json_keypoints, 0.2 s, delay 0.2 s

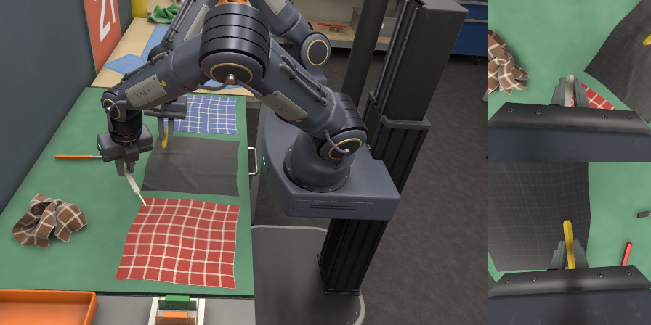R 454 -39 816, 5 0 -100, 100 -1 5, 13. L 523 150 841, 16 -21 -97, -85 -53 -3, 13. Base. Camera 294 875 1443, -6 -79 -61, -100 2 7
{"right": {"points": [448.2, -38.5, 936.3, 437.5, -38.9, 815.6, 470.6, -39.1, 817.2]}, "left": {"points": [504.5, 174.6, 957.1, 509.5, 141.1, 840.8, 537.5, 158.7, 841.7]}, "base": [0.0, 0.0, 0.000]}

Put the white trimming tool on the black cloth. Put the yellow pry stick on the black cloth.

{"right": {"points": [394.1, 7.1, 908.7, 389.4, 6.8, 788.4, 409.6, 6.8, 789.3]}, "left": {"points": [464.7, 183.2, 955.2, 466.0, 151.4, 839.0, 485.3, 157.3, 839.4]}, "base": [0.1, 0.2, 0.000]}
